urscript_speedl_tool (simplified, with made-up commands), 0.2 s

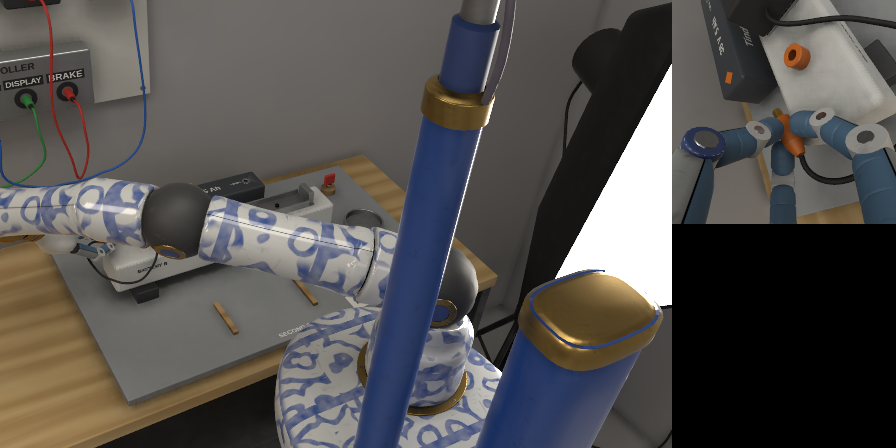R -301 851 1015, 50 60 63, -36 80 -48, 9, tips 0 -9 145, 13 5 146, -13 6 146. Base. Camera 1797, 7 61 79, 99 -11 0

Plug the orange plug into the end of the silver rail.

speedl(in_tool([0.000, -0.014, -0.010, 0.00, 0.00, 0.00]), a=5)
rq_move(255)
set_thumb([0.000, 0.000, 0.000])
set_index([0.000, 0.000, 0.000])
set_middle([0.000, 0.000, 0.000])
set_base([0.000, 0.000, 0.00])
